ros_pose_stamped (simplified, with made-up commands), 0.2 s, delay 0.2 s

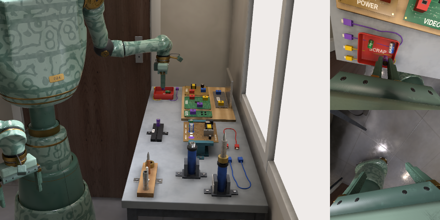R 318 -261 798, 0 0 -100, 0 -100 0, 110. L 53 636 889, 0 0 -100, 66 -75 0, 15. Base. Camera 1349 -665 1501, -65 66 -38, 71 70 0
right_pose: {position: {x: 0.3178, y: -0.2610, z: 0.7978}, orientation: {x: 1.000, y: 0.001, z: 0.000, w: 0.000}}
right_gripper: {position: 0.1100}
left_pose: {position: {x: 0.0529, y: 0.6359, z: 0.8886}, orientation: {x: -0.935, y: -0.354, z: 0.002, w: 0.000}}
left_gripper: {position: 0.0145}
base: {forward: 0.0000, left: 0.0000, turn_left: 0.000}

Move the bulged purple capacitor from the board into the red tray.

right_pose: {position: {x: 0.3179, y: -0.2610, z: 0.7977}, orientation: {x: 1.000, y: 0.001, z: 0.000, w: 0.000}}
left_pose: {position: {x: 0.0560, y: 0.6414, z: 0.8724}, orientation: {x: -0.935, y: -0.355, z: 0.001, w: 0.000}}
left_gripper: {position: 0.0000}
